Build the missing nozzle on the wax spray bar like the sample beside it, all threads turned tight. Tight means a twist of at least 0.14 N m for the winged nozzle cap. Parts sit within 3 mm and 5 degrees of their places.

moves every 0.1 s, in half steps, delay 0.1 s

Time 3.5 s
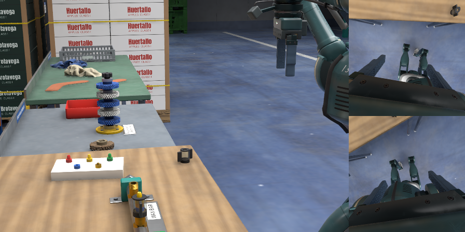C515 R580537612500600500503500600110e608502680 L568551547501600500504500600110e601512482

hold
B501501501
B505504502
B509509504
B514514506
B518519508
B522522510
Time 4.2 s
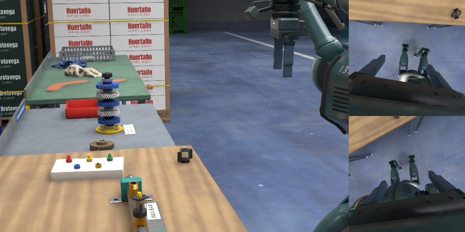C515 R576537607500600500502500600110e600502673 L564551542501600500502500600110e597512476

B526526511
B529529513
B531532514
B533534515
B536536516
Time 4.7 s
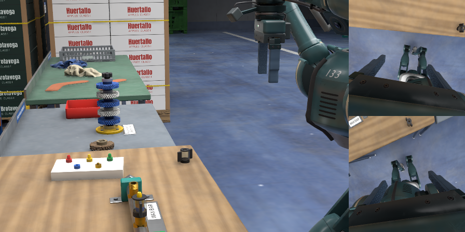C515 R559537589500600500497500600110e579502655 L550551523501600500497500600110e586512458

B537537516
B537537516
B537538517
B536537517
B536536516
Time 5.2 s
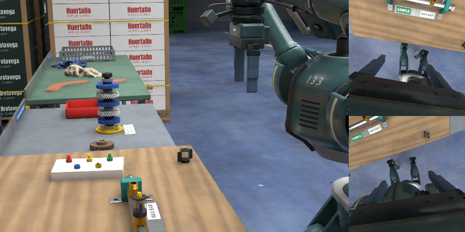C515 R538537563500600500491500600110e554502630 L534551497501600500491500600110e574512434

B534534515
B532532514
B529530513
B526527512
B523523511
